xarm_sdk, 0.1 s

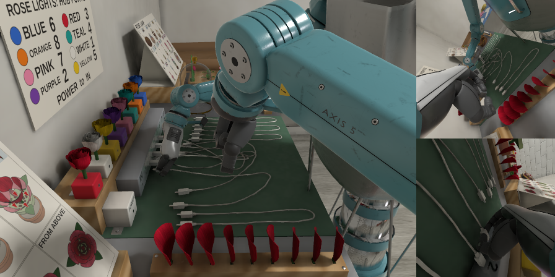R 547 -108 20, 46 -5 -89, -3 100 -7, 2, tips 18 35 107, 18 58 109, 6 45 63. L 377 220 260, 25 0 -97, 0 100 0, 8, tips 17 -30 106, 18 -63 108, 6 -44 74. Base. Camera 388 608 512, 3 -88 -48, -100 -1 -3
right.set_servo_cartesian([547.0, -108.1, 20.4, -175.5, 26.9, -176.1])
right.set_gripper_position(16)
right.move_thumb(18.1, 34.5, 106.7)
right.move_index(18.3, 57.8, 108.5)
right.move_middle(6.1, 44.7, 63.1)
left.set_servo_cartesian([377.4, 219.7, 259.5, -180.0, 14.3, -179.8])
left.set_gripper_position(73)
left.move_thumb(17.4, -30.1, 106.2)
left.move_index(18.1, -63.0, 107.7)
left.move_middle(6.3, -43.6, 74.3)
base.move(0.0, 0.0, 0.0)

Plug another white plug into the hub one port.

right.set_servo_cartesian([553.8, -96.9, 17.5, -175.4, 26.9, -174.6])
right.set_gripper_position(0)
right.move_thumb(19.7, 55.4, 93.6)
right.move_index(22.3, 38.6, 94.8)
right.move_middle(6.1, 44.8, 63.1)
left.set_servo_cartesian([377.6, 220.1, 259.3, -179.9, 14.3, -179.8])
left.set_gripper_position(77)
left.move_thumb(17.9, -29.3, 106.6)
left.move_index(17.5, -63.5, 107.8)
left.move_middle(6.3, -43.2, 74.3)
base.move(0.1, 0.0, 0.0)
